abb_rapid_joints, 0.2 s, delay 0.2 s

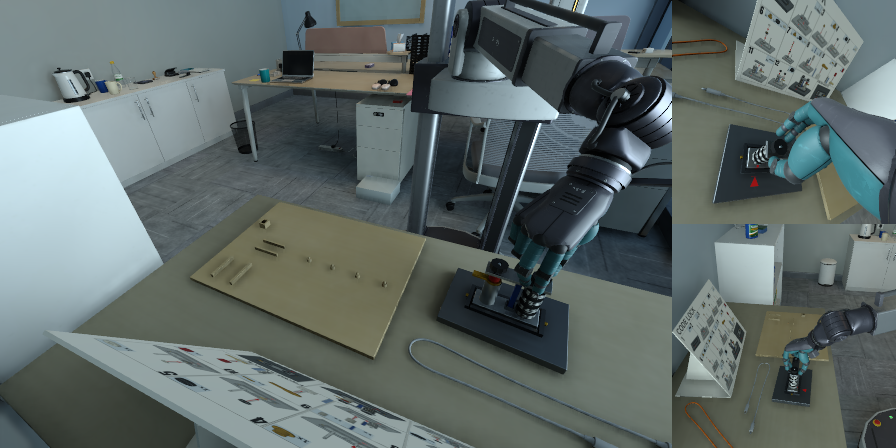R joints -23 85 137 -33 -65 63, 718 192 111, 0 0 -100, 85 -53 0, 32, tips 15 24 122, 24 71 123, 6 71 123, -8 31 76, -18 32 69. Torso joints 690. Base. Camera 1119 88 443, -70 -40 -59, -46 89 -6
MoveAbsJ [-22.7,84.6,136.7,-32.5,-65.0,63.2], vmax, fine, tool0;
g_MoveTo 32.1;
Set_thumb [14.9,24.1,122.3];
Set_index [24.1,71.1,122.8];
Set_middle [5.9,71.4,122.8];
Set_ring [-8.3,31.3,76.2];
Set_little [-18.2,31.6,69.0];
Set_torso [689.7];
Set_base [0.0,0.0,0.0];

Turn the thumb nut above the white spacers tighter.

MoveAbsJ [-21.9,84.2,121.7,-30.7,-58.4,52.6], vmax, fine, tool0;
g_MoveTo 32.2;
Set_thumb [14.8,23.6,122.1];
Set_index [24.1,70.9,122.8];
Set_middle [5.9,71.3,122.9];
Set_ring [-8.3,31.7,76.9];
Set_little [-17.8,32.0,70.0];
Set_base [0.1,0.0,0.0];
